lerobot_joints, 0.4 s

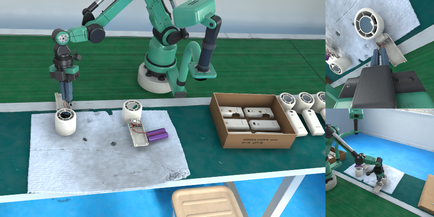R joints -18 30 130 19 88 -45, 324 165 77, -7 31 -95, 88 -43 -21, 5. Camera 348 1060 833, -26 -71 -65, -96 22 15
{"j1.pos": -17.9, "j2.pos": 30.4, "j3.pos": 129.7, "j4.pos": 18.7, "j5.pos": 88.5, "j6.pos": -44.6, "grip.pos": 6}

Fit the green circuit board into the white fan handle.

{"j1.pos": -13.1, "j2.pos": 38.2, "j3.pos": 129.9, "j4.pos": 28.6, "j5.pos": 95.8, "j6.pos": -54.6, "grip.pos": 7}
